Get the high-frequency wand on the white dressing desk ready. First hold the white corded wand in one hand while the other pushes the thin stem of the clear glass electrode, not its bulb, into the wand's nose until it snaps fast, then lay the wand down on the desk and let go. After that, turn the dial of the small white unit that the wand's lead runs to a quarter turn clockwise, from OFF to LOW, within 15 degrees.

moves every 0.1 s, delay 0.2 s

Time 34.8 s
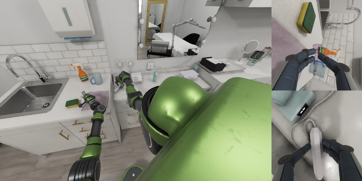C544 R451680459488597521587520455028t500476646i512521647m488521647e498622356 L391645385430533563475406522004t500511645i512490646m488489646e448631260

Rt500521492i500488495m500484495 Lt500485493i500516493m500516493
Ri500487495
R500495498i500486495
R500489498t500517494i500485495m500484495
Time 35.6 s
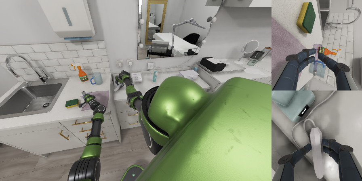C544 R450678458488597521587520455024t500479644i512520646m488521647e498622356 L391645384430533563475406522004t500511645i512490646m488490646e448631260

R496445492499503499500
R491445487499504499500 L500499497502500501500
R482451477498505498500
R473461465498507497500 L500498498501499501500
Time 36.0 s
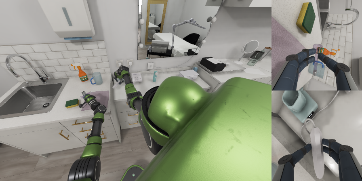C544 R450663458490597521586519453024t500479644i512520646m488521647e497622355 L391645384429531563476405520004t500511645i512490646m488490646e448630261

R465471455497508496500 L500498498501499501500
R461479448497509496500
R459483446497509496500
R458485445497510496500
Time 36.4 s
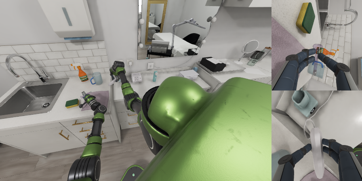C544 R444650450493598520584517448024t500479644i512520646m488520647e492624352 L391645384428530563476405519004t500511645i512490646m488490646e448630261

R459487448497509496500
R461488451497508497500
R468491459498506497500
R476494469499504498500
